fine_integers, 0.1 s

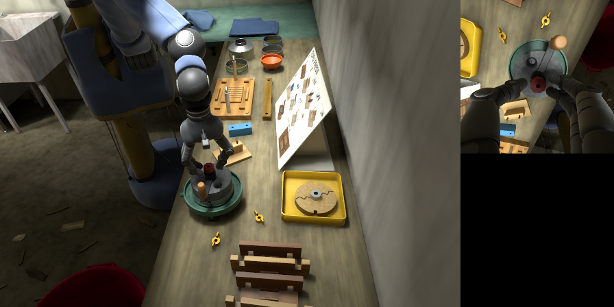R 266 -963 168, 0 0 -100, -100 4 0, 36, tips 0 -30 176, 15 28 178, -15 29 178. Base. Camera 257 -1622 796, 8 74 -67, 98 -19 -9
26625,-96308,16818,21729,-22670,52,3627,0,-3022,17637,1517,2837,17796,-1517,2875,17834,0,0,0

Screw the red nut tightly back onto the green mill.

26598,-96194,16761,25863,-17824,37,3523,0,-2994,17630,1517,2815,17787,-1517,2719,17837,0,-14,-3
